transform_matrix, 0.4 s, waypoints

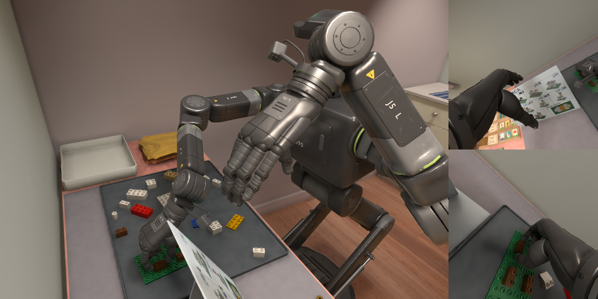R 628 24 32, 1 0 -100, 100 -3 1, 19, tips 15 23 124, 15 69 125, 6 45 63, -10 41 56, -22 41 51. L 525 259 396, 0 0 -100, -100 0 0, 96, tips 15 12 123, 21 -106 124, 4 -106 125, -13 -107 122, -28 -104 102. Base. Camera 782 545 656, -48 -73 -48, -84 54 2
right matrix: 0.026 1.000 0.006 0.628 1.000 -0.026 -0.005 0.024 -0.005 0.006 -1.000 0.032; gripper: 0.019; thumb: 0.015 0.023 0.124; index: 0.015 0.069 0.125; middle: 0.006 0.045 0.063; ring: -0.010 0.041 0.056; little: -0.022 0.041 0.051
left matrix: -0.002 -1.000 0.000 0.525 -1.000 0.002 -0.002 0.259 0.002 0.000 -1.000 0.396; gripper: 0.096; thumb: 0.015 0.012 0.123; index: 0.021 -0.106 0.124; middle: 0.004 -0.106 0.125; ring: -0.013 -0.107 0.122; little: -0.028 -0.104 0.102
base: 0.000 0.000 0.000

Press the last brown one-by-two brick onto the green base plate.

right matrix: 0.027 1.000 0.006 0.639 1.000 -0.027 -0.005 -0.018 -0.005 0.006 -1.000 0.066; gripper: 0.024; thumb: 0.015 0.019 0.124; index: 0.015 0.074 0.125; middle: 0.006 0.043 0.070; ring: -0.010 0.040 0.062; little: -0.022 0.040 0.054
left matrix: 0.000 -1.000 -0.003 0.525 -1.000 0.000 -0.001 0.258 0.001 0.003 -1.000 0.396
